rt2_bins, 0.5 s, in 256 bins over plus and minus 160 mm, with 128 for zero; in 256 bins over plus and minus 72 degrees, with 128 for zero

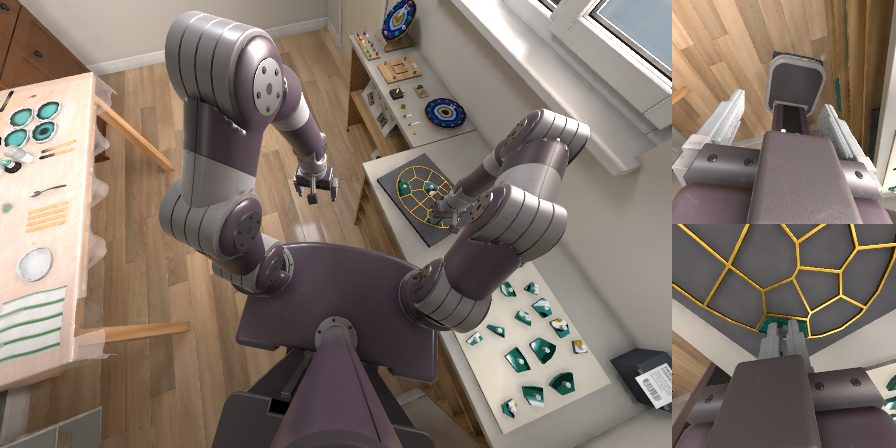R 380 -311 801, -1 0 -100, 20 -98 -1, 12. L 327 126 965, 0 0 -100, 0 -100 0, 94. Base. Camera -3 9 1591, 36 6 -93, 17 -99 0

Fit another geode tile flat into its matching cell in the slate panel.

0 128 128 130 128 128 128 182 128 128 128 128 128 128 0 128 128 128
